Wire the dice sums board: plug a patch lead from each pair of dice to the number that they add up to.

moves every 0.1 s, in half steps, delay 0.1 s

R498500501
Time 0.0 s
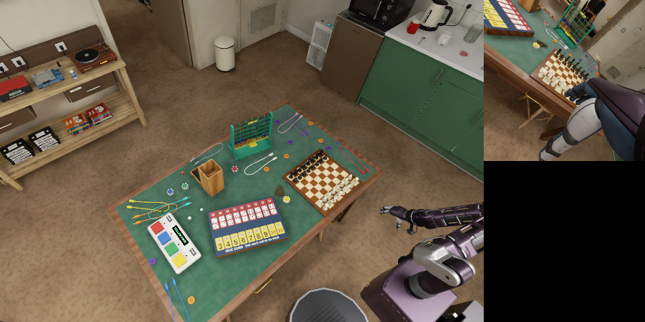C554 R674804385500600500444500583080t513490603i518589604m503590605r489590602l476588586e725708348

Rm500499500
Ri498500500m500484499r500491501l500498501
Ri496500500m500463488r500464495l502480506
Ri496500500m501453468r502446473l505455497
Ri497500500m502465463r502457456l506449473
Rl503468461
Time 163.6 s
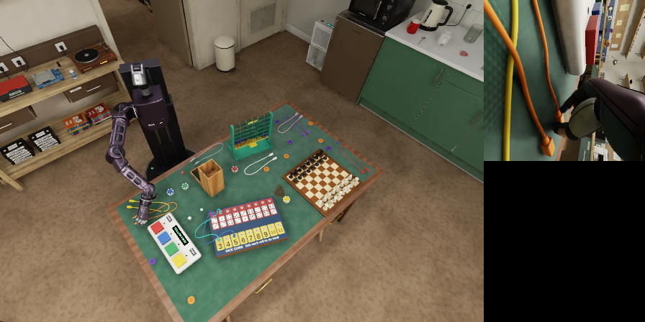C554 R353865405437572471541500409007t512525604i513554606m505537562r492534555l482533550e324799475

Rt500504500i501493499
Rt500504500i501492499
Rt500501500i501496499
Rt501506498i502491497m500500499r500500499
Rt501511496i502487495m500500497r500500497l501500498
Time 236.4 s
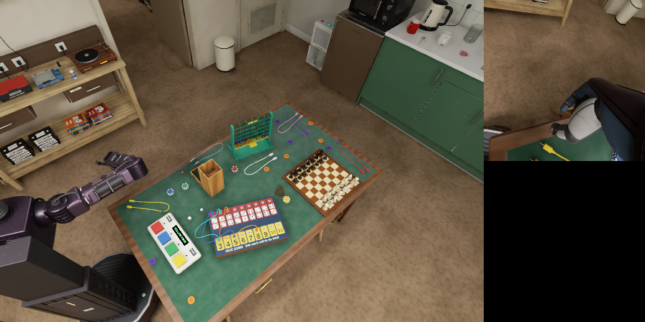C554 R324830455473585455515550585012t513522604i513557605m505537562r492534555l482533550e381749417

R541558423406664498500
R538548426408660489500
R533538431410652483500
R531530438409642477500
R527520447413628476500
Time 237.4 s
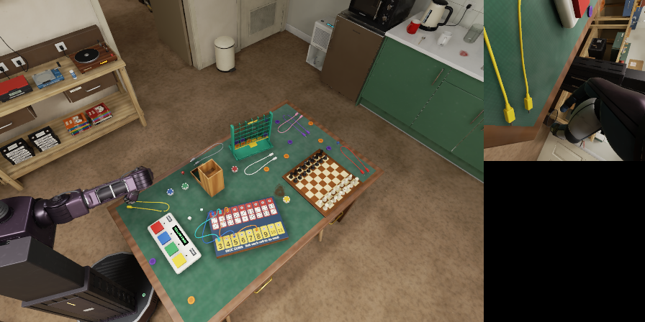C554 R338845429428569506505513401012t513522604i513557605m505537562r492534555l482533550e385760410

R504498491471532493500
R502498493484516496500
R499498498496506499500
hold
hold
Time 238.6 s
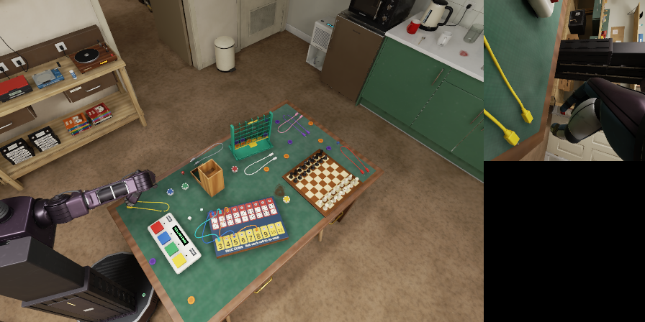C554 R339848428431572507490500401012t513522604i513557605m505537562r492534555l482533550e384764410

R498508499
hold
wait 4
R500498500
hold
hold
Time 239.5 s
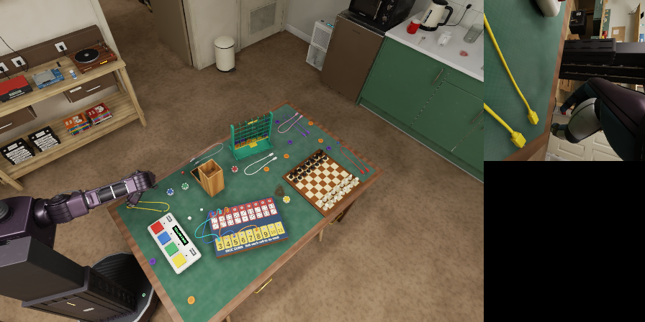C554 R339851428431572507490500401012t513522604i513557605m505537562r492534555l482533550e383765410

hold
R486522502500496500500
R474544503
R472560503500496500500
R482558501
R492548500
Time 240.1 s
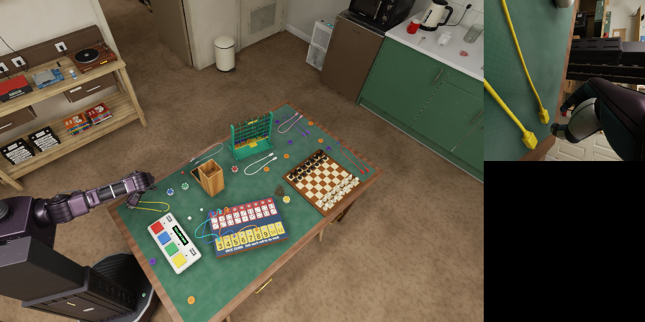C554 R336859428430572505492500400012t513522604i513557605m505537562r492534555l482533550e378771413

R496538499
R498520499
R498508499
Rt500500501
Rt501503501i501495500
Rt501504500
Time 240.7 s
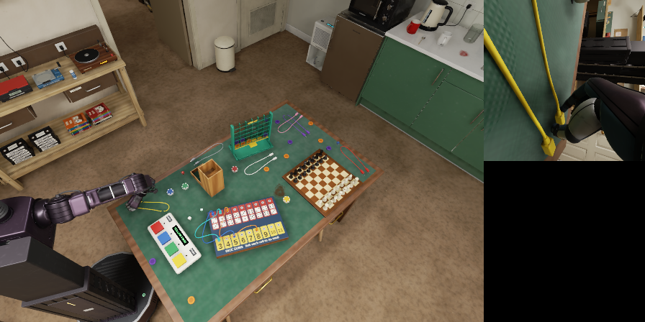C554 R335865428430571505492500400012t512522605i512556605m505537562r492534555l482533550e374777415

Rt501505500i501494500
Rt501506500i501493500
Ri501492499
Rt500505500i501491499
Rt500505500i501490499
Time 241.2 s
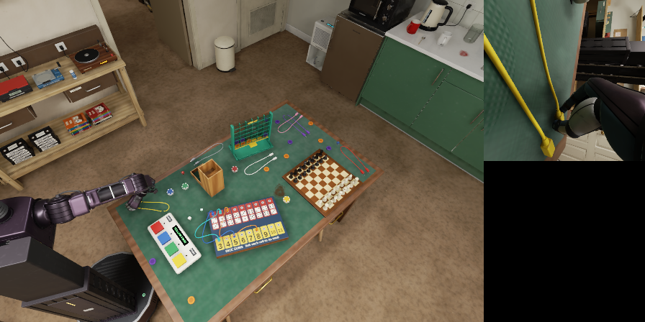C554 R335865428430571505492500400004t512528605i513553606m505537562r492534555l482533550e374777415

Rt500506500
Rt500503499i501492498
Rt501508497i502487496m500500499r500500499l500500499
Rt502513495i503482493m500500497r500500498l500500498
Rt502514494i503481492
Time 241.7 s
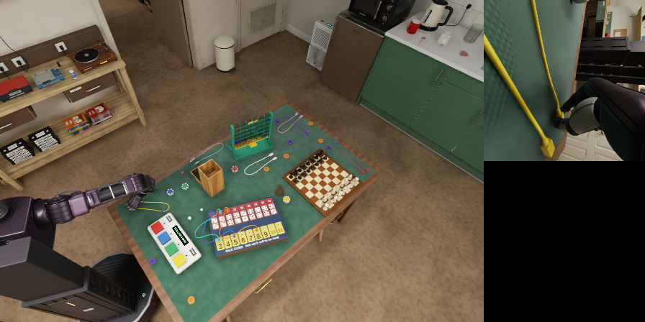C554 R335865428430571505492499400001t512531605i513551607m505537562r492534554l482533549e374777415

Rt502515494i504480492m500500497r500500498l501500498
Rm500500497r500500498l501500498
R499504502501500498500r500500498
Rm500500497r500500498l500500498
hold
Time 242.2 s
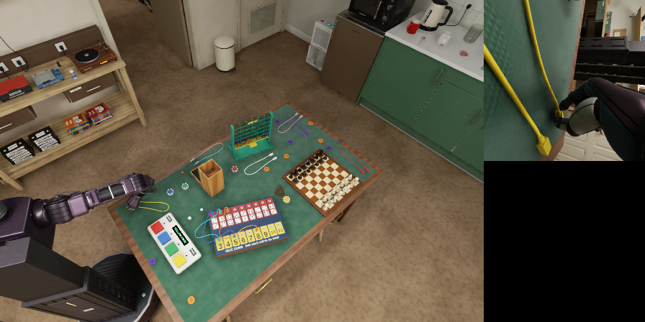C554 R334864428430571505492499400000t511532604i518550607m505537557r492534551l483533546e374776415

R507512504m500500498r500500498l500500498
Rm500500498r500500498
Rt502507498i499489497m500500499r500500499
Rt501500500i500501500m500500501r500500501l500500501
Rt500498500i500502500
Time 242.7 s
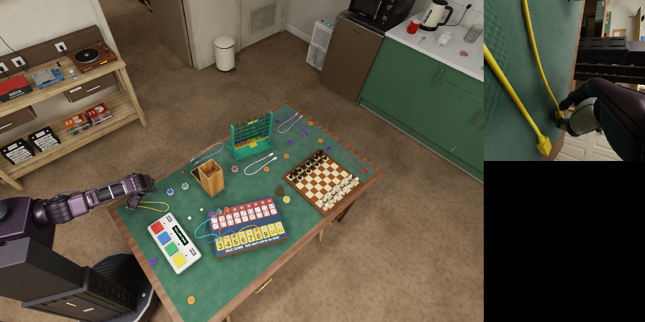C554 R334864428430571505492499400000t510532604i517550607m505537554r492534549l482533544e374776415

Rt500496500i501504500
Rt501491500i501508499m500500502r500500502l500500501
Rt502491500i499508498m500500504r500500503l500500501
Rt502495500m500500505r500500503l500500501
Ri498506500m500500504r500501503l500500501
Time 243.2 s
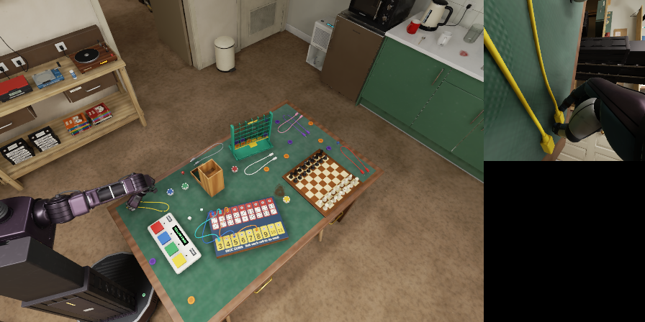C554 R335865429430571505492500400011t511522604i515555604m505537558r492534552l482533546e374777415

R501494496i498505501m500500503r500500502l500500501
R501478496i498505501r500500502l500500501
R503458497i499502501l500500501
R508444498i500497500l500500501
R510442497l501500502
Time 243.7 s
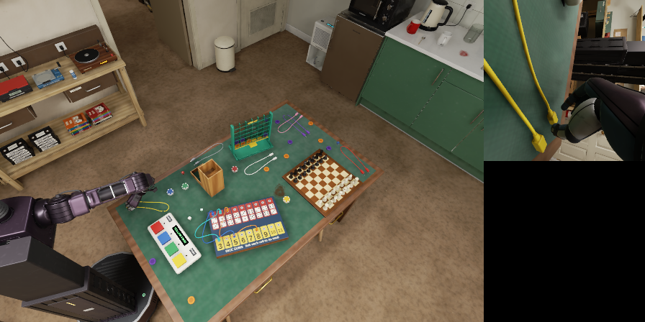C554 R336860428431572506492500400014t512522604i512561605m505537562r492534555l482533548e376774414

R510446497
R508460498i500498500
Rl500500501
hold
hold
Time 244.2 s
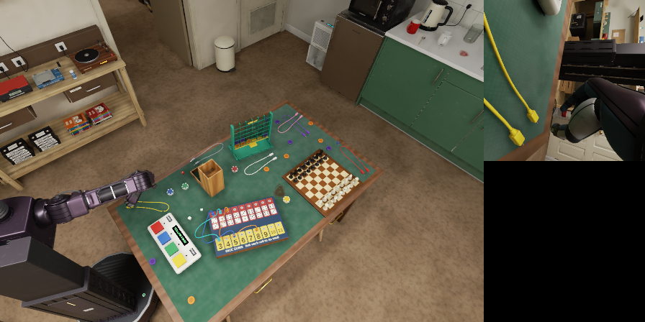C554 R338851428431572506492500400012t512522604i513557605m505537562r492534555l482533550e382766411

hold
hold
R490518501500490500500e480512518
R482538503500482500500e461528533
R481554505500482500500
R486556504500488500500
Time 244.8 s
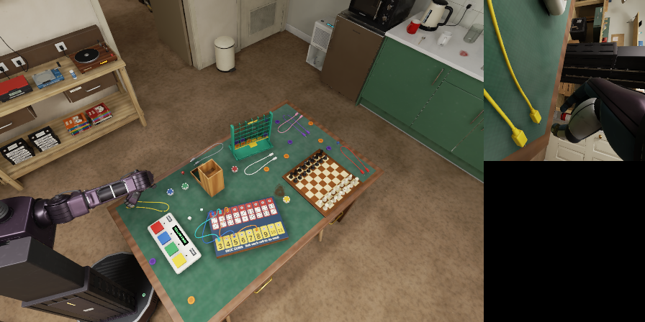C554 R336854428430572502498500400012t512522604i513557605m505537562r492534555l482533550e379768414

R494548500
R498538499
R499522498
hold
hold
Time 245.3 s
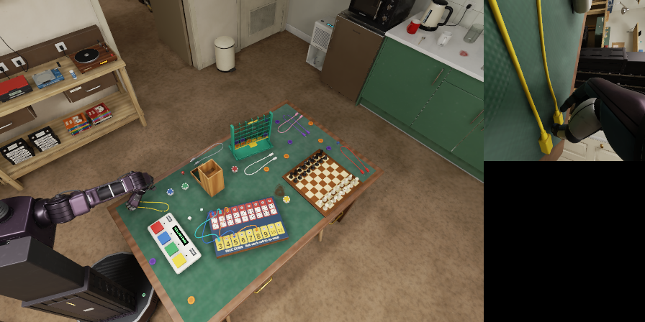C554 R335865429430572498503500400012t512522604i513557605m505537562r492534555l482533550e371777417

Rt500504500i500496500
hold
Ri500495500
Rt501503500i501495500
Rt501503500i501495500
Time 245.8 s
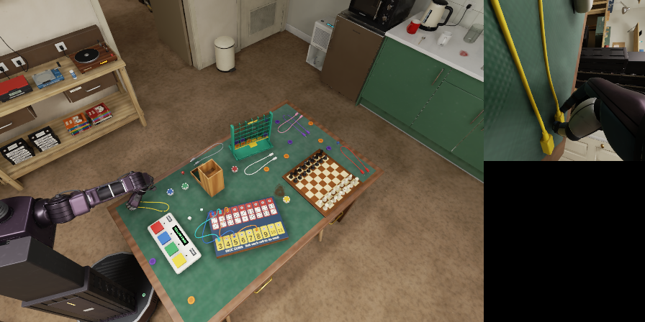C554 R335865429430572498503500400006t512526604i513552605m505537562r492534555l482533550e371777417

Ri500495500
R498500499i500499500
Rt500504499i500495498
Rt501509497i502490496m500500498r500500498l500500498
Rt501513495i502486494m500500497
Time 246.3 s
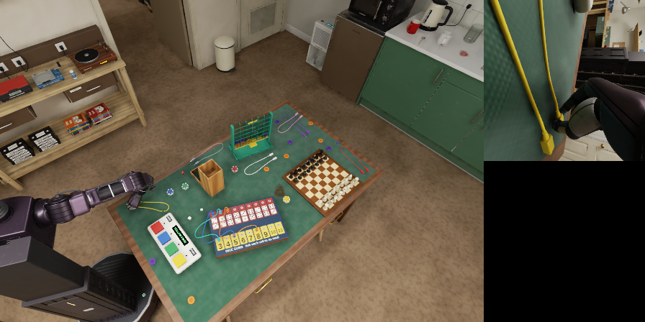C554 R335865429430572498503500400002t513527604i513549605m505537562r492534555l482533550e371777417

Rr500500497l501500498
Rt501513496i502487495m500500497l501500498
Rr500500498
Rm500500497r500500498l500500498
hold
Rm500500497r500500498l500500498
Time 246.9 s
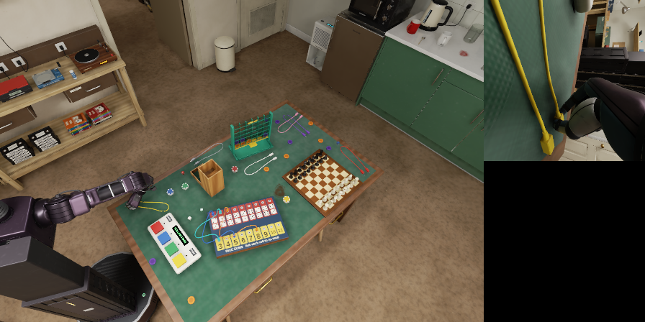C554 R335865429430572498503500400001t513528604i513548605m505537557r492534551l482533546e371777417

R498490499504498499500
R498474499508494498500m500500498r500500498l500501498
R499468498518488497500
R499472498526482497500m500501498r500501498
R498482499532480496500
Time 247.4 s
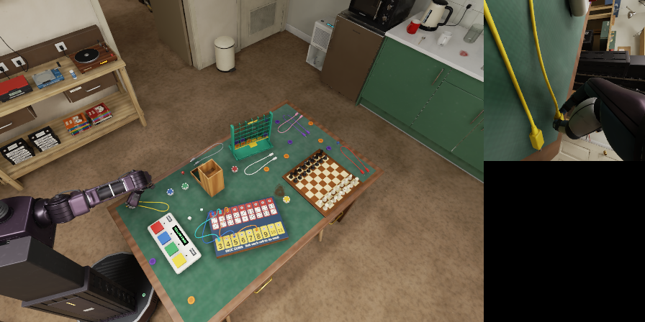C554 R335861429431573500508508401001t513528604i513548605m506537554r492534549l482534544e375773416

R498486499534478495500
R497488497536478495500
R499488496536476495500r499501499l500501499
R499488496536476495500
R499488498534478495500
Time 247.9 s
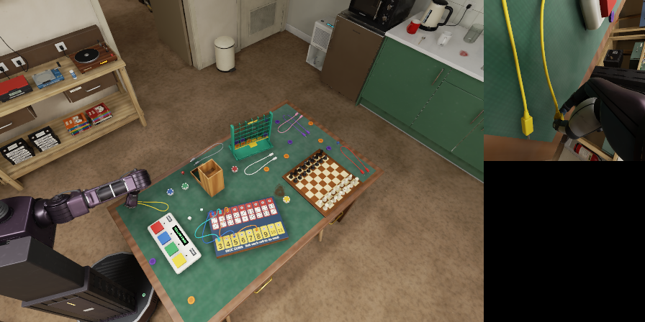C554 R335857428434574509529537412002t513528604i513548605m506538553r492535547l482535543e382764412

R498488499534478495500
R498488499536478495500
R497490497532478496500
R499492496528482497500
R497494497524486496500
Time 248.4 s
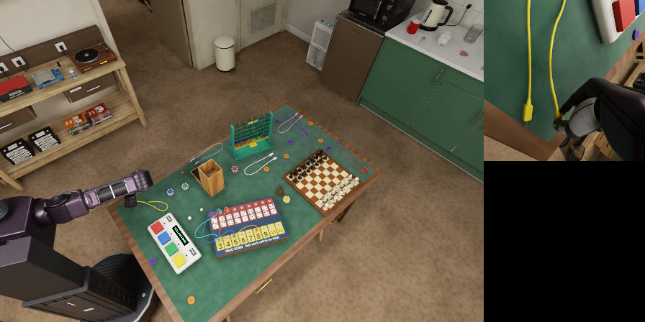C554 R335855428434573517543556429002t513528604i513548605m506538553r491535547l482535543e386760409

R495494497520488497500e516512469
R495494497516488498500e521528453
R501496498514490498500e519536447
R504496499514492498500e515524457
R502496501512494497500e512518466
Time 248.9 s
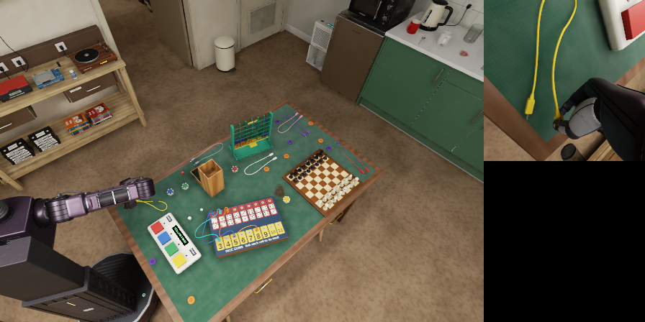C554 R334854428433572521551564443002t513528604i513548605m506538553r491535547l482535543e389763401

R498494501512494497500e507514473
R496494501514492498500e507514473
R498494499522486498500e509514464
R499492498530482496500e513514455
R499490498536478495500e513508455
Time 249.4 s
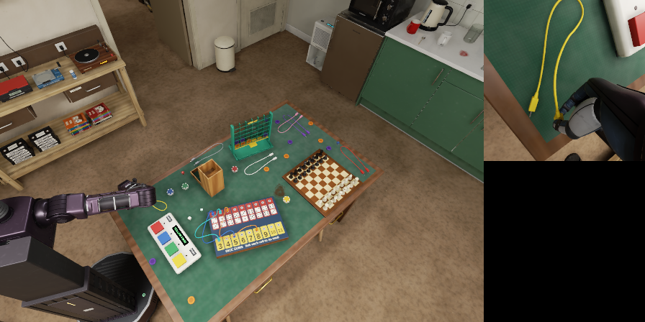C554 R335853428433569526557571459002t513528604i513548605m506538553r491535547l482535543e392768391

R498488499536478495500e511506458
R498488499536478495500e510504460
R498490499536478495500e508504461
R498492499536478495500e508506459
R498490499536478495500e506508453
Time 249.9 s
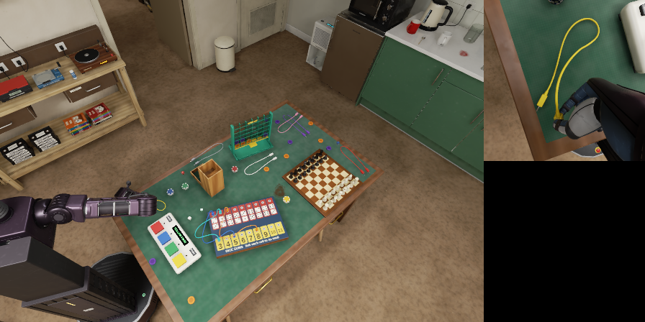C554 R335850428430564533565575493002t512528604i513548605m506538553r491535547l482535543e394769381

R498490499536478495500e503516443
R500490500536478495500e501522434
R499492498536478495500e494530423
R499490498536478495500e488532416
R498490499536478495500e481534414
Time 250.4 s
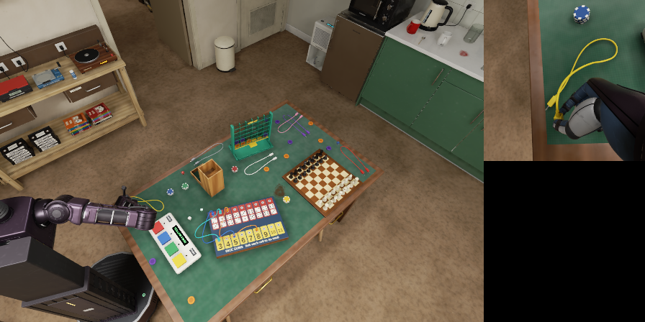C554 R335848428426557537567571524002t512528604i513548605m506538553r491535547l482535543e394773369

R498492501534478495500e478534419
R498492501536478495500
R501490502536478495500
R500490500536478495500
R498490501534478497500
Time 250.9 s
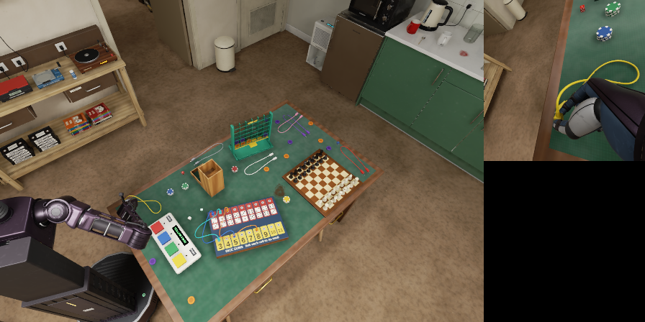C554 R335845428422550538562556555002t512528604i513548605m506538553r491535547l482535543e390780352

R498490501536478496500
R498490501536476495500
R500492500536476495500
R499492502534478495500
R499490502536478495500
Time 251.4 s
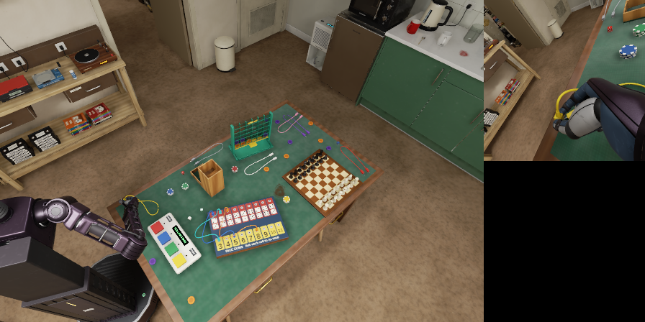C554 R335843428416542535551534579002t512528604i513548605m506538553r491535547l482535543e386783343

R499490502536478495500
R499490502536478495500
R499490502532478496500
R499490502528482497500
R498494501522486498500
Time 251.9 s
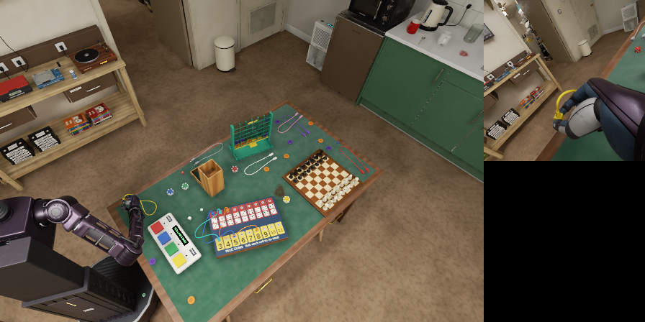C554 R335840428412536531536508593002t512528604i513548605m506538553r491535547l482535543e380789339

R498498501512492499500
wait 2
R498500501500500500500
hold
R497498503
R495500505 B499500499
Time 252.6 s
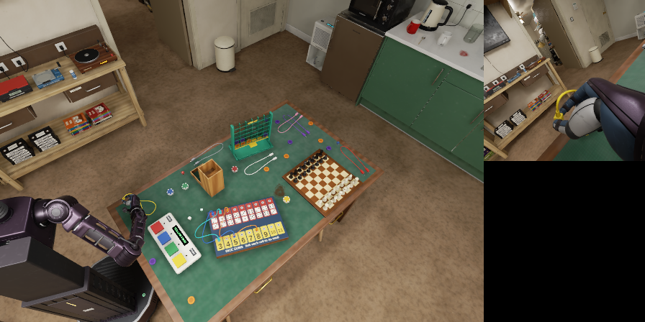C554 R335839428411534529531500595002t512528604i513548605m506538553r491535547l482535543e378791339

R492500510 B498500498
R491500513500498500500 B496500496
R488498516 B494500494
R485500521500496500500 B492501492
R482500526500496500500 B491501490
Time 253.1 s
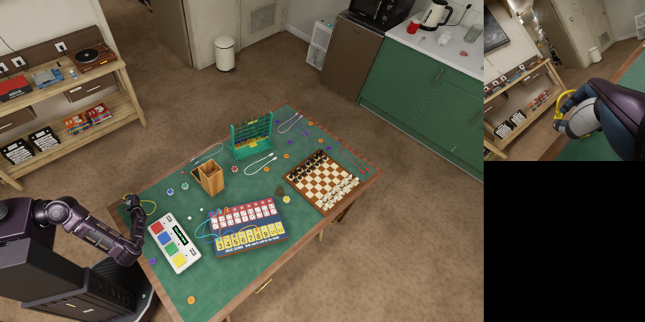C554 R335839429411534529531500595002t512528604i513548605m506538553r491535547l482535543e379792338

R479500530500494500500 B490501489
R476500533499494498500 B488500488
R473498538499494498500 B487501487
R472498541500494500500 B485501485
R470498543500494500500 B485501484
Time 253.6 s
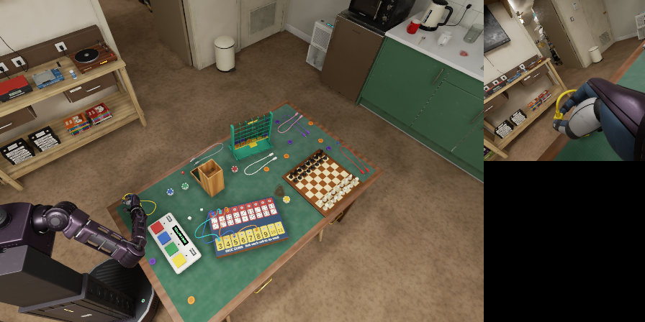C554 R335839428411534529531500595002t512528604i513548605m506538553r491535547l482535543e382794338

R469500546500494500500 B484501483
R467500548499492498500 B484501482
R465500549500492500500 B483501482
R466498551500492500500 B482501482
R466498551500492500500 B482501482
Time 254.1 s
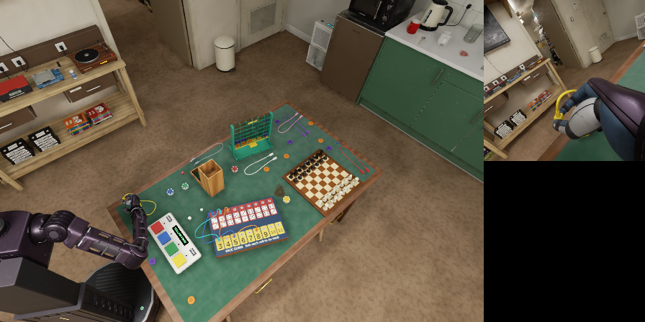C554 R335839428410534529531500595002t512528604i513548605m506538553r491535547l482535543e385797337

R465498549499492498500 B482501482
R466500551499492498500 B483501482
R467500548499494498500 B483502482
R467500548499494498500 B483502482
R467498546500494500500 B484501483
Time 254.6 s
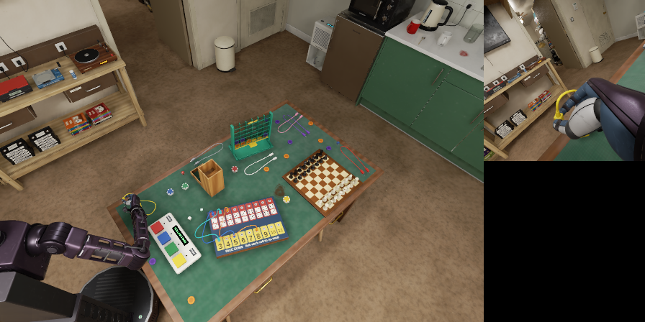C554 R335839428411534529531500595002t512528604i513548605m506538553r491535547l482535543e386798337

R470498541500492500500e488506549 B485501485
R474500540 B486501486
R473500538499494498500 B487501486
R476498533499494498500 B488500487
R479500530 B489500489
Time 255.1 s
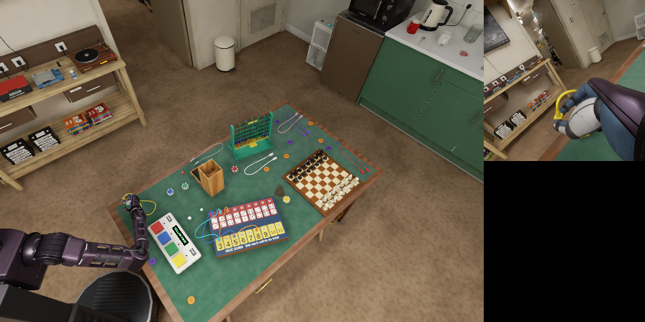C554 R335839428411534529531500595002t512528604i513548605m506538553r491535547l482535543e385799336

R482500526500496500500 B491501491
R483500523 B493501492
R486498518500498500500 B494500494
R491500513500498500500 B495500496
R496500507 B497500497
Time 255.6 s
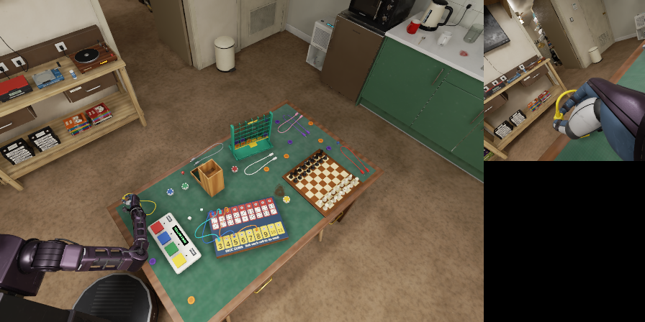C554 R335839429411534529531500595002t512528604i513548605m506538553r491535547l482535543e384799335

hold
hold
hold
hold
hold
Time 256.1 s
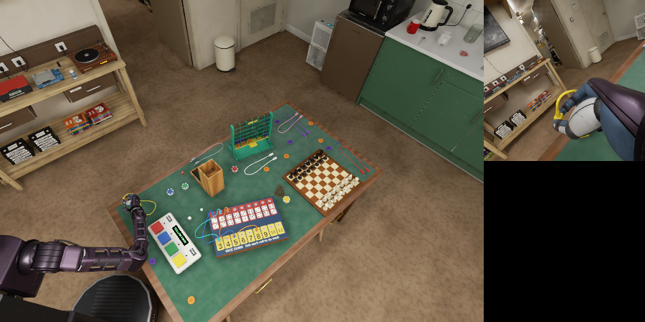C554 R335839429411534529531500595002t512528604i513548605m506538553r491535547l482535543e384800335

hold
Re505492505
Re511486510
Re514482513
Re514484513
Re512482513
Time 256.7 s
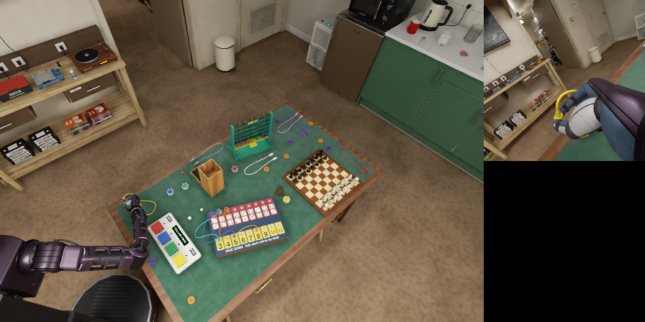C554 R335839429411534529531500595002t512528604i513548605m506538553r491535547l482535543e385798337

Re512482515
Re510482516
Re510482516
Re511480518
Re512476522
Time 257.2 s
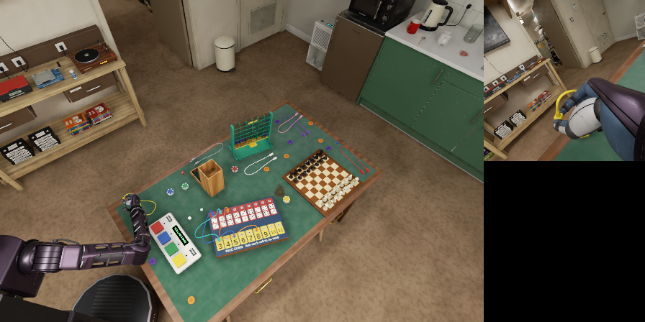C554 R335839429411534529531500595002t512528604i513548605m506538553r491535547l482535543e388794340

R498484501
R498460501
R498434501499498498500
R501418502499496496500
R502404508498496492500
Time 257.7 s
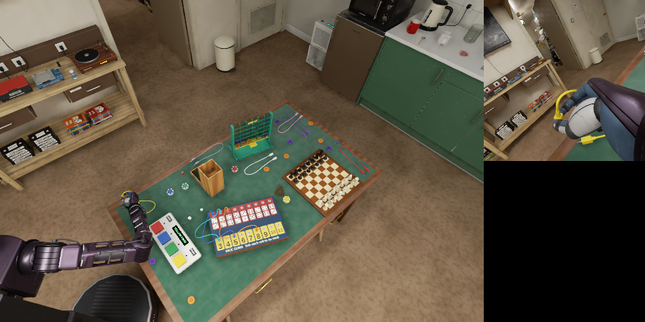C554 R335831429411535529531500595002t512528604i513548605m506538553r491535547l482535543e392788341

R504394514497494490500
R503384518498490486500
R503382518496490486500
R505386517496490486500
R504396514497492488500e521396523
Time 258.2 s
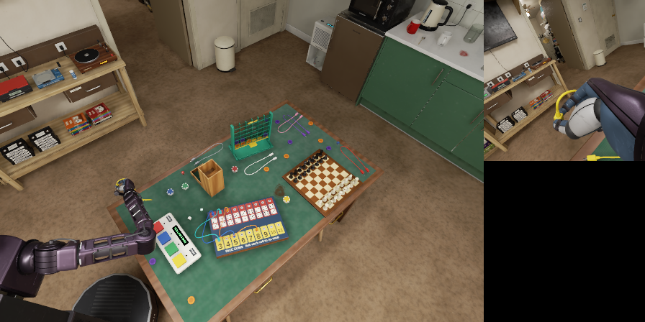C554 R336806432413543522525500597002t512528604i513548605m506538553r491535547l482535543e400771345

R506398515498492486500e513406519
R504394514496492486500e508426508
R502384516496490486500e505436509
R500384515496490486500
R499388513499490488500
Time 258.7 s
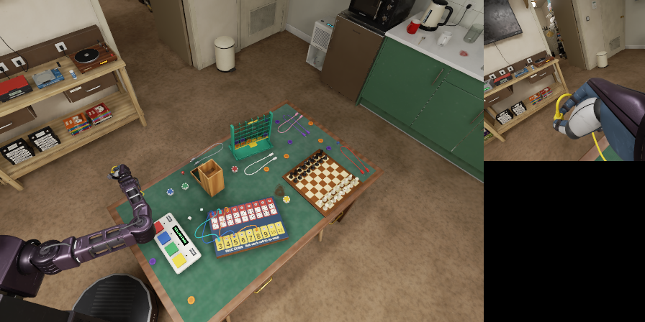C554 R338781436417553515518500598002t512528604i513548605m506538553r491535547l482535543e403750349

R500404508
R499424504499498496500
R496442501
R496450499
R496454499
